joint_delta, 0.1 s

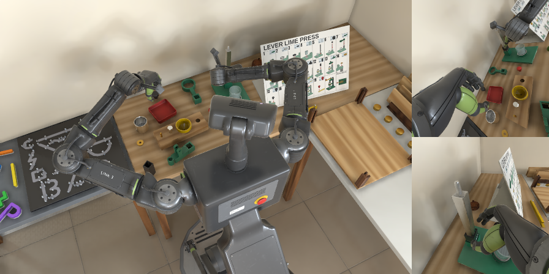R joints 95 37 -103 100 46 -104 169, 580 -265 132, 62 -6 -79, -8 -100 1, 48, tips 15 15 124, 24 78 126, 6 78 125, -10 41 63, -22 40 56. L joints 106 49 -79 110 91 -68 24, 475 111 287, 8 -8 -99, -75 65 -11, 39, tips 15 -20 124, 21 -73 125, 4 -74 125, -12 -74 122, -28 -75 109. Torso joints 334. Base. Camera -429 274 1309, 52 -21 -83, -41 -91 -3

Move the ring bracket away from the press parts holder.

R537548512596512484449501t500500500i500500500r500500502l500500502 L453446480478442553443498t500498499i500503500m500502500r500502500l500501500 B500500500
